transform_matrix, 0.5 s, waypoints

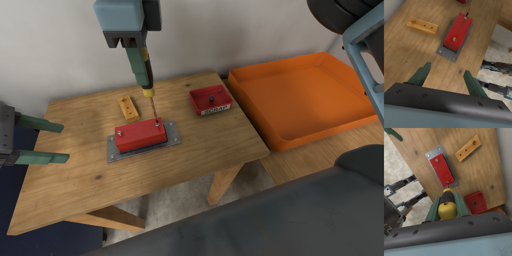R 476 -10 222, 1 3 -100, 98 -22 0, 31. L 450 205 108, 15 -55 -82, -96 -27 0, 80. Base. Camera 198 -22 400, 56 -17 -81, -30 -96 0
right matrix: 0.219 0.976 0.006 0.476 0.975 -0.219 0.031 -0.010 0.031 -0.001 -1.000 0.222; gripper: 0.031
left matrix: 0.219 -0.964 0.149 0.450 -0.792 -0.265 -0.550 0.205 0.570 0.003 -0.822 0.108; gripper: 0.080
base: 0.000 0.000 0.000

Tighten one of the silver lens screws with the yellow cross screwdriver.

right matrix: -0.758 0.652 -0.019 0.477 0.651 0.758 0.031 -0.011 0.035 0.010 -0.999 0.222; gripper: 0.000
left matrix: 0.211 -0.967 0.144 0.450 -0.798 -0.256 -0.546 0.205 0.565 0.000 -0.825 0.108
base: 0.000 0.000 -0.001
